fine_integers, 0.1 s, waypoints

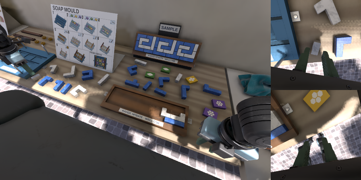R 322 -165 931, 0 -1 -100, -24 -97 1, 30. L 376 707 918, 0 0 -100, -33 -94 0, 30. Base. Head 21 53. Camera 172 26 1327, 56 21 -80, 36 -93 0
32236,-16506,93062,31128,-3727,80,3045,37639,70698,91828,30975,-5241,23,3046,0,0,0,3655,9258

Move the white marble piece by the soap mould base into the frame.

32256,-16489,93058,31133,-3757,60,3045,37403,70860,89556,30900,-5234,111,3046,-13,25,4,3583,9235
